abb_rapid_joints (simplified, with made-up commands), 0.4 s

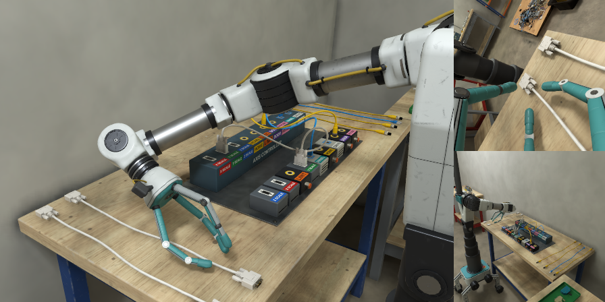R joints 74 1 -103 50 -51 107 -130, 350 108 44, -85 0 -53, 53 0 -85, 46, tips 0 -29 200, 26 15 199, -26 15 199. Torso joints 374. Base. Camera -22 609 532, 53 -74 -41, -82 -58 0
MoveAbsJ [73.9,0.5,-103.1,49.9,-51.4,106.8,-129.8], v10, fine, tool0;
g_MoveTo 46.4;
Set_thumb [0.0,-29.5,199.6];
Set_index [25.8,14.6,199.2];
Set_middle [-25.7,14.8,199.4];
Set_torso [374.2];
Set_base [0.0,0.0,0.0];

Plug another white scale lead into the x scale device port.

MoveAbsJ [72.6,4.3,-102.3,60.1,-52.2,102.1,-124.6], v150, fine, tool0;
g_MoveTo 46.3;
Set_thumb [0.0,-30.0,198.7];
Set_index [26.1,14.7,199.3];
Set_middle [-25.4,15.2,199.5];
Set_base [0.1,0.1,0.0];
